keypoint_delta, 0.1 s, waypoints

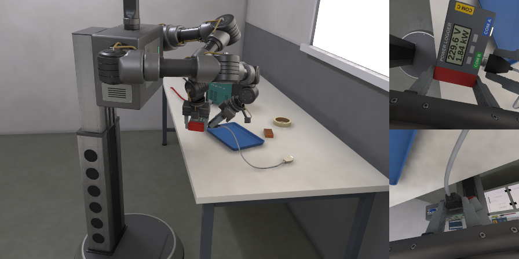R 103 600 1434, -66 73 19, -19 9 -98, 31. L 29 608 1408, 3 96 30, 99 2 -16, 70. Base. Camera 1538, 1 40 91, 100 -4 0

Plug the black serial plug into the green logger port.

R495501501491501469503496528 L504500499493500502512501499 B500500500
